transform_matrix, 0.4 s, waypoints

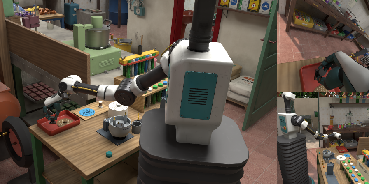R 621 -390 81, 2 0 -100, 99 10 2, 13, tips 14 32 124, 24 61 126, 6 59 125, -10 43 56, -22 42 51. Base. Camera 120 885 881, 5 -90 -43, -99 -8 6
matrix: -0.101 0.995 0.015 0.621 0.995 0.101 0.000 -0.390 -0.002 0.015 -1.000 0.081; gripper: 0.013; thumb: 0.014 0.032 0.124; index: 0.024 0.061 0.126; middle: 0.006 0.059 0.125; ring: -0.010 0.043 0.056; little: -0.022 0.042 0.051
base: 0.000 0.000 0.000

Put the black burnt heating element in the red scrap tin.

matrix: -0.101 0.995 0.015 0.620 0.995 0.101 -0.001 -0.389 -0.002 0.015 -1.000 0.060; gripper: 0.000; thumb: 0.017 0.054 0.117; index: 0.021 0.047 0.121; middle: 0.005 0.051 0.121; ring: -0.011 0.043 0.056; little: -0.021 0.042 0.051
